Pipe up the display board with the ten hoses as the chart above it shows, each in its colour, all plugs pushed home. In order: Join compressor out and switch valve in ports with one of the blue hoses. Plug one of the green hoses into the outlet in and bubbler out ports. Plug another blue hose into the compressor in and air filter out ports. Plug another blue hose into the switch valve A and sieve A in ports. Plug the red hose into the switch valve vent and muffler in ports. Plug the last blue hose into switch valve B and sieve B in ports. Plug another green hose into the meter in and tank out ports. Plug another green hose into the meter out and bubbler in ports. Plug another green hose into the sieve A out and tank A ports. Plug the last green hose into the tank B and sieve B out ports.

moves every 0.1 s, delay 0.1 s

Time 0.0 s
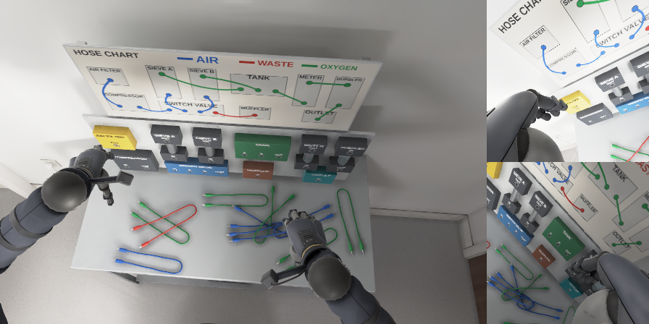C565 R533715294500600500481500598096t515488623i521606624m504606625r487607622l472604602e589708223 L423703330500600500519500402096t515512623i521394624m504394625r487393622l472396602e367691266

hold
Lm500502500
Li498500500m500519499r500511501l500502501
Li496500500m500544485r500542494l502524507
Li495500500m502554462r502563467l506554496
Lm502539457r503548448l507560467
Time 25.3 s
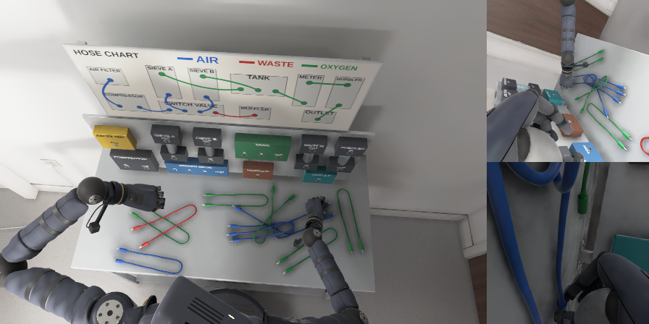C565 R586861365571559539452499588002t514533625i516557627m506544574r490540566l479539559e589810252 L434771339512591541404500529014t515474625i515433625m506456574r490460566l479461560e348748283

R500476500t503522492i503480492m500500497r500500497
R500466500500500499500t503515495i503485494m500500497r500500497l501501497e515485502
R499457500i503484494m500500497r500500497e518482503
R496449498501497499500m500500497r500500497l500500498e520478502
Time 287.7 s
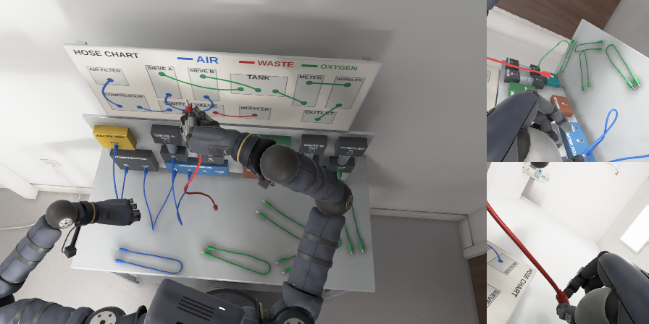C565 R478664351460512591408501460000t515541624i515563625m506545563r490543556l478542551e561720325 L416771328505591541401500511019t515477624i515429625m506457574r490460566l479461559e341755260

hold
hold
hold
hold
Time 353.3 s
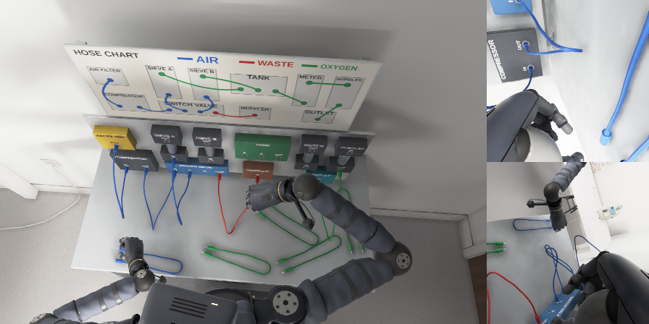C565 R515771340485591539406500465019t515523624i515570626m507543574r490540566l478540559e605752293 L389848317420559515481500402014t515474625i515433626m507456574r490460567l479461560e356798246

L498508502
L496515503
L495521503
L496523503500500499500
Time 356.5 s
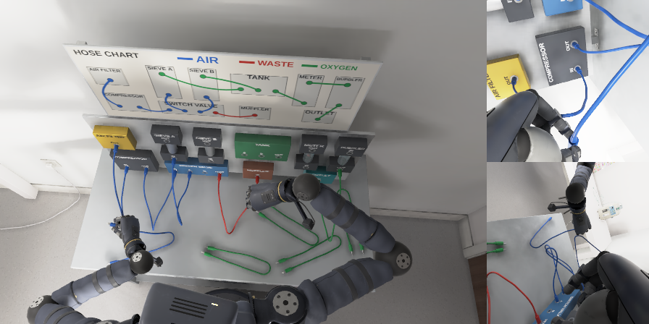C565 R515771340485591539406500465019t515523624i515570626m507543574r490540566l478540559e605752293 L392812336414545524476506403002t515465624i516442626m507455563r490458556l478458551e357794263

L513448543508505508500t502482494i504521492r500498499e512490538
L513445537508507507500t502479492i504524490
L513442532509509505500t503476490i503527487
L512438526509512503500t505473489i502529486
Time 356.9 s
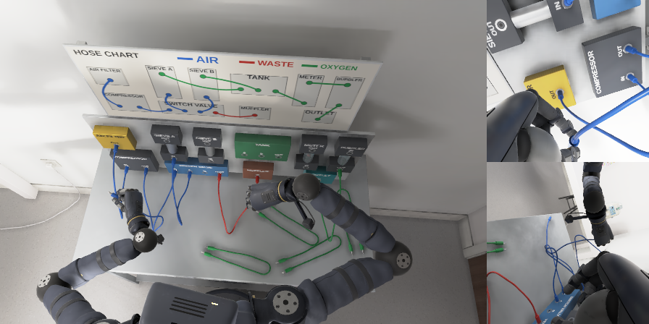C565 R515771341485591539406500465019t515523624i515570626m507543574r490540566l478540559e605752293 L397788353413533537466514407000t512464624i519443626m507455563r490457556l478458551e361788277

L512436522509513502500t507471487i504532483e495474516
L512435518509514501500t508469486i505533483e493473513
L513434516509515501500e494472512
L517435513508516501500e494472511
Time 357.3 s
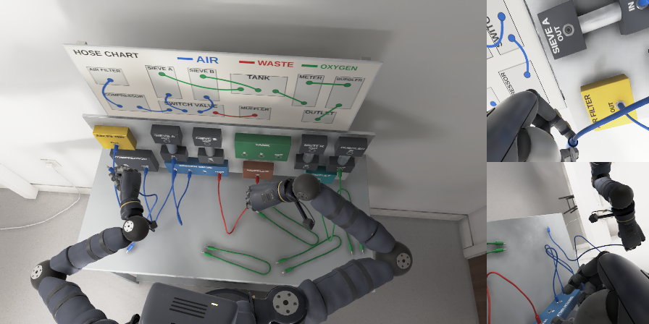C565 R515771340485591539406500465019t515523624i515570626m507543574r490540566l478540559e605752293 L403759363422524558447524419000t511464624i516443626m507455563r490457556l478458551e359777284

L521435510506518502500
L525437506504520502500
L528437502503521503500
L529438499503522504500
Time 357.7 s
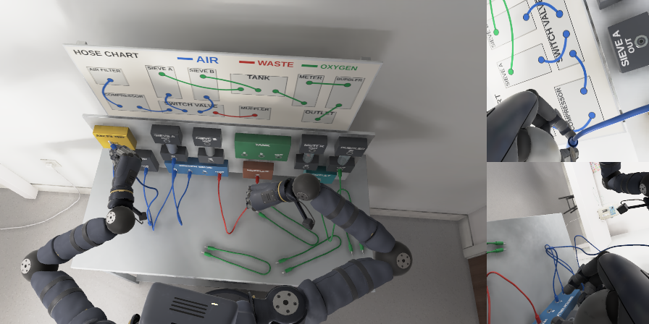C565 R515771340485591539406500465019t515523624i515570626m507543574r490540566l478540559e605752293 L413735366438518576429527435000t511464624i516443626m507455563r490457556l478458551e358767288

L530438497503522504500e498464507
L529439493503522505500
L528439488502522506500
L527440482501522508500
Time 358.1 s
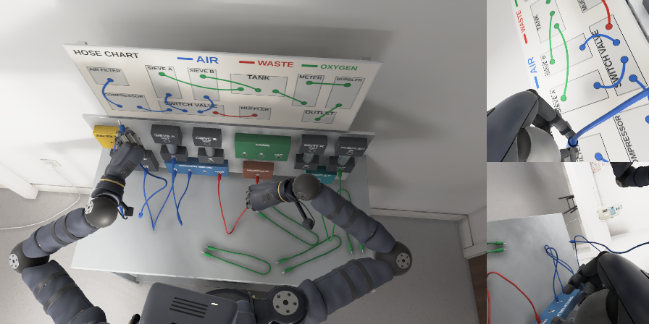C565 R515771341485591539406500465019t515523624i515570626m507543574r490540566l478540559e605752293 L428705364468510594409522466000t511464624i516443626m507455563r490457556l478458551e359748292

L526440477501521509500
L526441474502521509500
L525442474503521509500
L523448477503519509500
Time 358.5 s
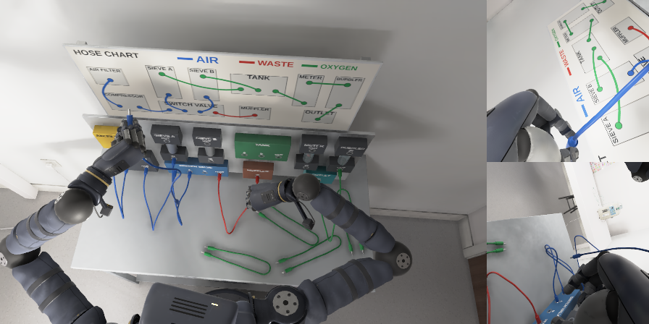C565 R515771340485591539406500465019t515523624i515570626m507543574r490540566l478540559e605752293 L441679354497505600400509496000t511464624i516443626m507455563r490457556l478458551e362730294

L519456481503516508500
L514469486502512505500
L509481491502507503500
L504490496501504501500t507472488i505530485
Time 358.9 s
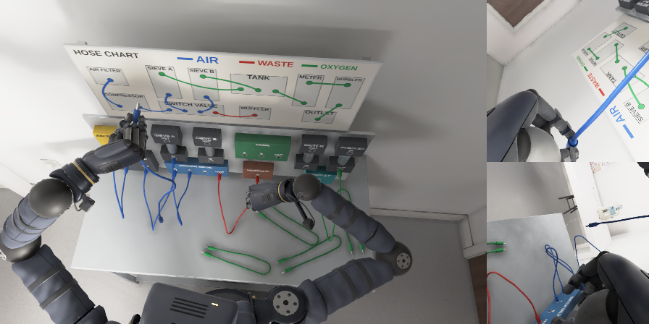C565 R515771340485591539406500465019t515523624i515570626m507543574r490540566l478540559e605752293 L448664347515502599401500515000t511464624i516443626m507455563r490457556l478458551e368721296

Lt506480493i504522490m500500499
Lt505485495i502517493
hold
hold
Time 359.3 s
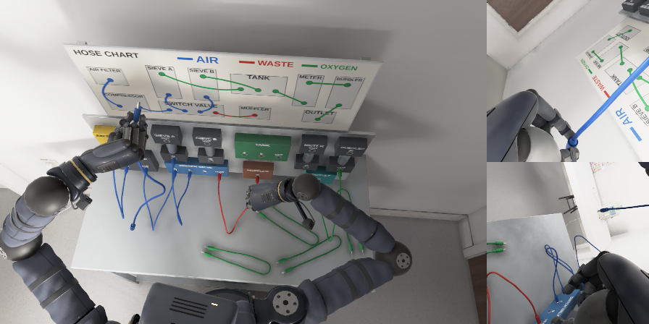C565 R515771340485591539406500465019t515523624i515570626m507543574r490540566l478540559e605752293 L448664347516502599401500516002t512465624i516443626m507455562r490457556l478458551e369721296

hold
hold
hold
hold
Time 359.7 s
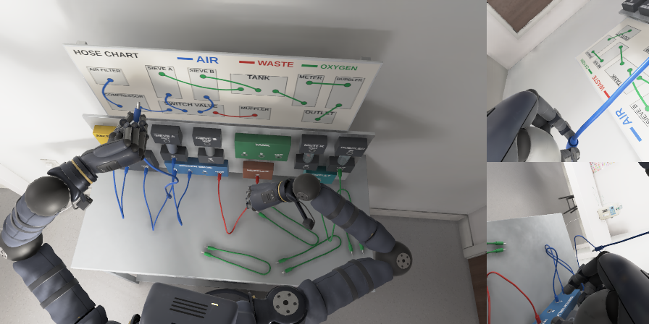C565 R515771340485591539406500465019t515523624i515570626m507543574r490540566l478540559e605752293 L448664347516502599401500516002t512465624i516443626m507455562r490457556l478458551e369721296

hold
Lt502484495m500500501
hold
hold
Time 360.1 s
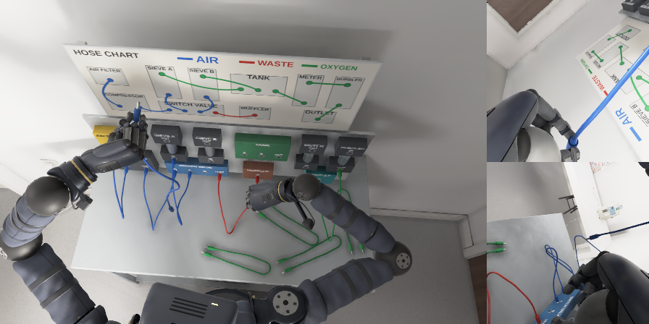C565 R515771340485591539406500465019t515523624i515570626m507543574r490540566l478540559e605752293 L448664347516502599401500516002t512466624i516443626m507455563r490457556l478458551e369721296

hold
hold
hold
hold
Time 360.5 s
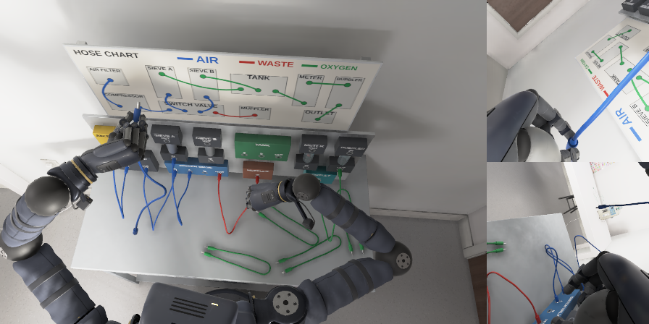C565 R515771340485591539406500465019t515523624i515570626m507543574r490540566l478540559e605752293 L448664347516502599401500516002t512466624i516443626m507455563r490457556l478458551e369721296

hold
hold
hold
hold
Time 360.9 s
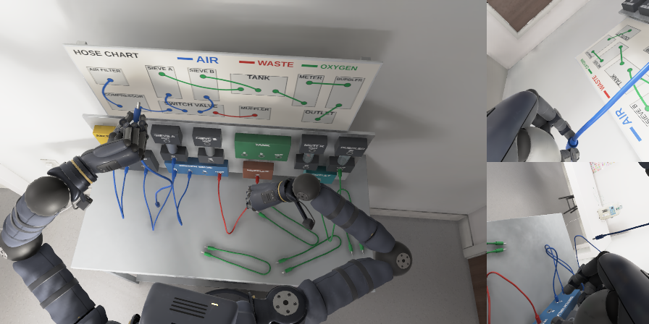C565 R515771340485591539406500465019t515523624i515570626m507543574r490540566l478540559e605752293 L448664347516502599401500516002t512466624i516443626m507455563r490457556l478458551e369721296

hold
Lt501484495
hold
hold
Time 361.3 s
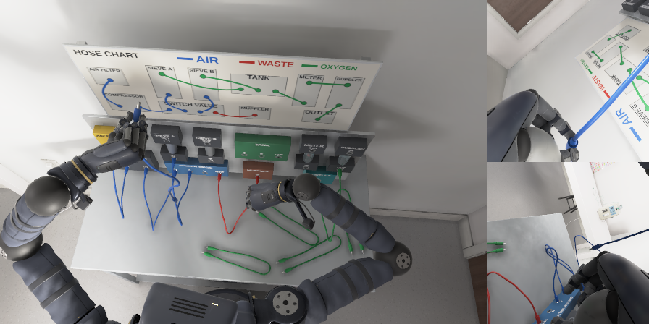C565 R515771340485591539406500465019t515523624i515570626m507543574r490540566l478540559e605752293 L448664347516502599401500516002t510466624i516443626m507455563r490457556l478458551e369721296

hold
hold
hold
Lt505484495
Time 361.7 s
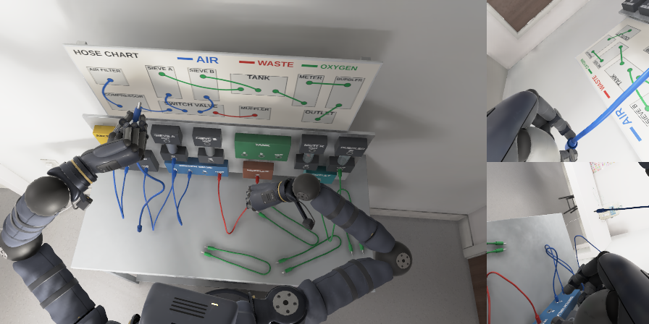C565 R515771340485591539406500465019t515523624i515570626m507543574r490540566l478540559e605752293 L448664347516502599401500516001t509466624i516443626m507455563r490457556l478458551e369721296

hold
hold
hold
hold
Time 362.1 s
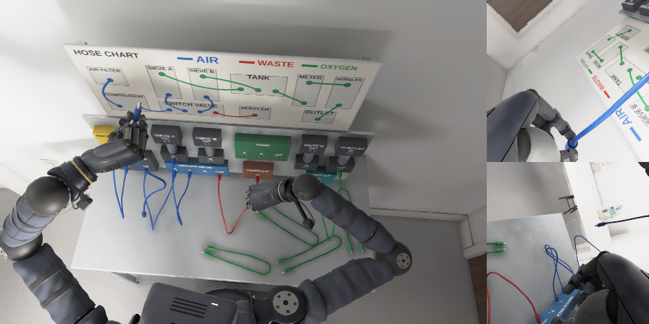C565 R515771340485591539406500465019t515523624i515570626m507543574r490540566l478540559e605752293 L448664347516502599401500516002t510466624i516443626m507455563r490457556l478458551e369721296

hold
hold
hold
hold
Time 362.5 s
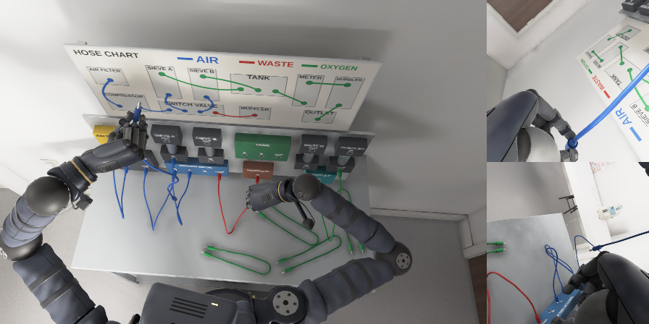C565 R515771340485591539406500465019t515523624i515570626m507543574r490540566l478540559e605752293 L448664347516502599401500516002t510466624i516443626m507455563r490457556l478458551e369721296

hold
hold
hold
hold
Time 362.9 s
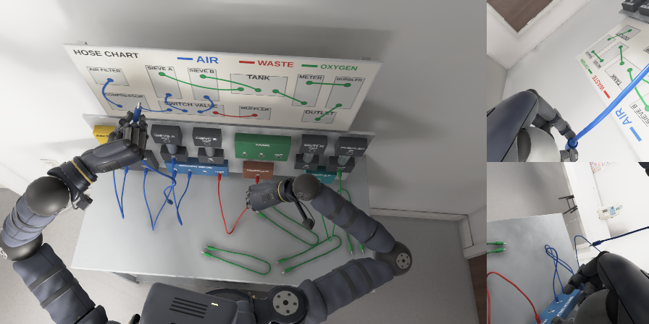C565 R515771340485591539406500465019t515523624i515570626m507543574r490540566l478540559e605752293 L448664347516502599401500516002t510466624i516443626m507455563r490457556l478458551e369721296

hold
hold
hold
hold
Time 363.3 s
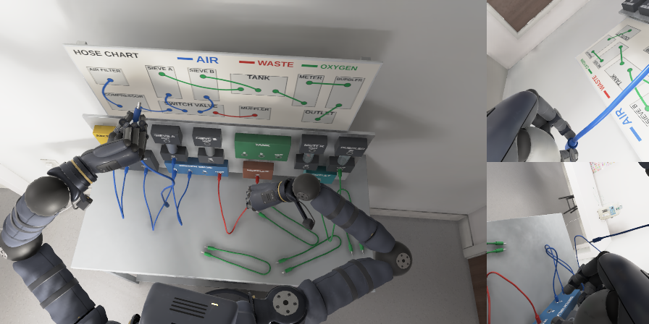C565 R515771340485591539406500465019t515523624i515570626m507543574r490540566l478540559e605752293 L448664347516502599401500516002t510466624i516443626m507455563r490457556l478458551e369721296

hold
hold
hold
hold
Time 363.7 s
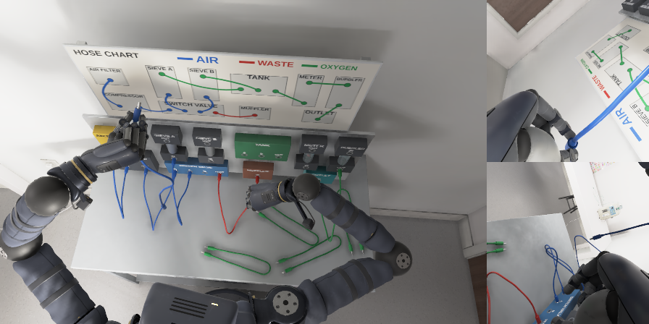C565 R515771340485591539406500465019t515523624i515570626m507543574r490540566l478540559e605752293 L448664347516502599401500516002t510466624i516443626m507455563r490457556l478458551e369721296

hold
hold
hold
hold
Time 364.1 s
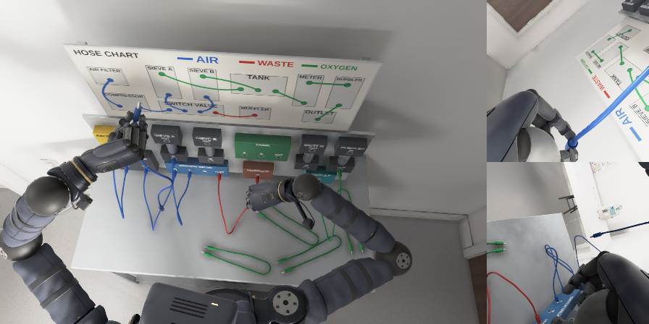C565 R515771340485591539406500465019t515523624i515570626m507543574r490540566l478540559e605752293 L448664347516502599401500516002t510466624i516443626m507455563r490457556l478458551e369721296

hold
hold
hold
hold
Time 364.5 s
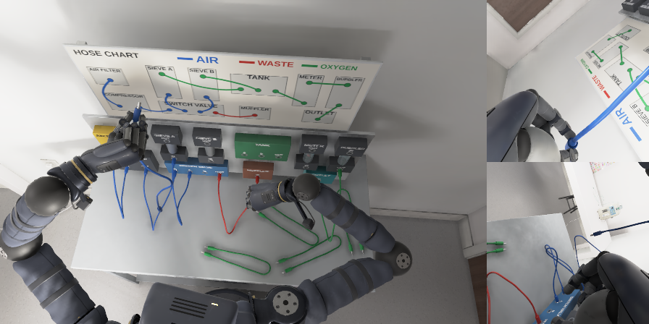C565 R515771340485591539406500465019t515523624i515570626m507543574r490540566l478540559e605752293 L448664347516502599401500516002t510466624i516443626m507455563r490457556l478458551e369721296

hold
hold
hold
hold
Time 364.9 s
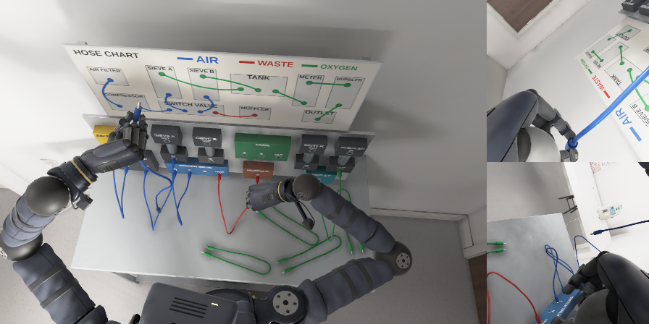C565 R515771340485591539406500465019t515523624i515570626m507543574r490540566l478540559e605752293 L448664347516502599401500516002t510466624i516443626m507455563r490457556l478458551e369721296

hold
hold
hold
hold
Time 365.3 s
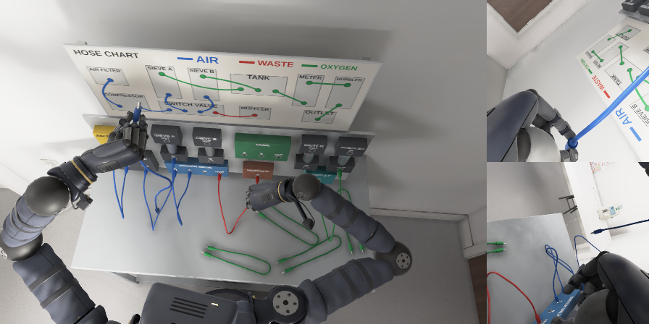C565 R515771340485591539406500465019t515523624i515570626m507543574r490540566l478540559e605752293 L448664347516502599401500516002t510466624i516443626m507455563r490457556l478458551e369721296

hold
hold
hold
hold
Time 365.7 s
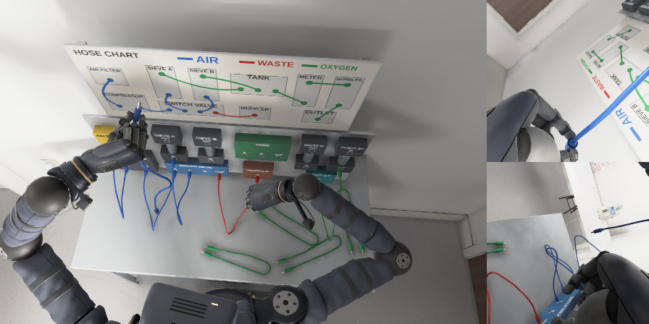C565 R515771340485591539406500465019t515523624i515570626m507543574r490540566l478540559e605752293 L448664347516502599401500516002t510466624i516443626m507455563r490457556l478458551e369721296

hold
hold
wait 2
Lt505483494i503516494
hold
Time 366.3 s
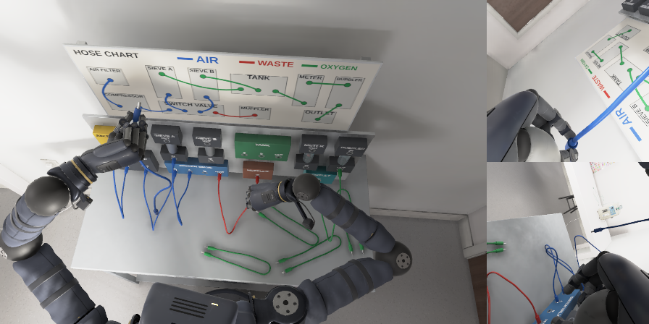C565 R515771340485591539406500465019t515523624i515570626m507543574r490540566l478540559e605752293 L448664347516502599401500516002t510466624i516443626m507455563r490457556l478458551e369721296

hold
hold
hold
hold
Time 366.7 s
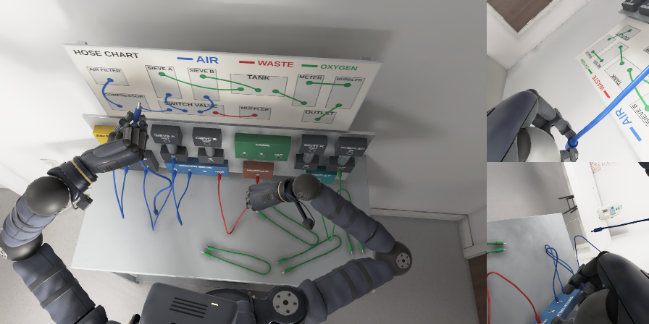C565 R515771340485591539406500465019t515523624i515570626m507543574r490540566l478540559e605752293 L448664347516502599401500516001t510465624i517443626m507455563r490457556l478458551e369721296

hold
hold
hold
hold
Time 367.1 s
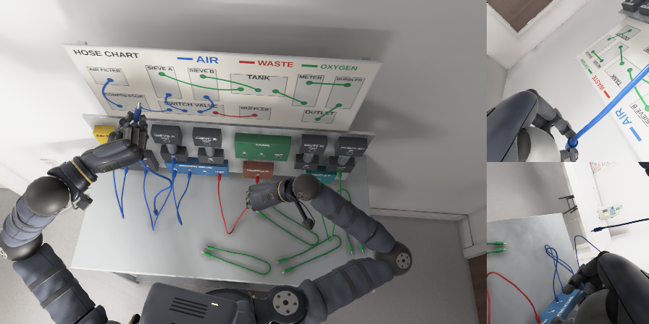C565 R515771340485591539406500465019t515523624i515570626m507543574r490540566l478540559e605752293 L448664347516502599401500516001t510465624i517443626m507455563r490457556l478458551e369721296

hold
hold
hold
hold
hold
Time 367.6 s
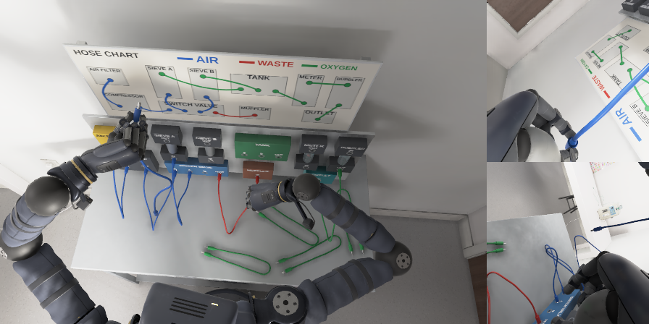C565 R515771340485591539406500465019t515523624i515570626m507543574r490540566l478540559e605752293 L448664347516502599401500516001t511465624i517443626m507455563r490457556l478458551e369721296

hold
hold
hold
hold
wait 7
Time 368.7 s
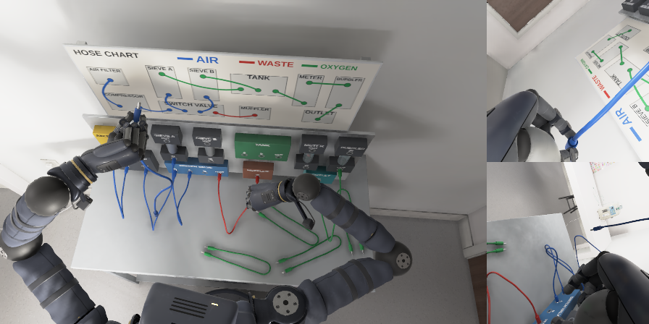C565 R515771340485591539406500465019t515523624i515570626m507543574r490540566l478540559e605752293 L448664347516502599401500516001t511465624i517443626m507455563r490457556l478458551e369721296

hold
hold
hold
hold
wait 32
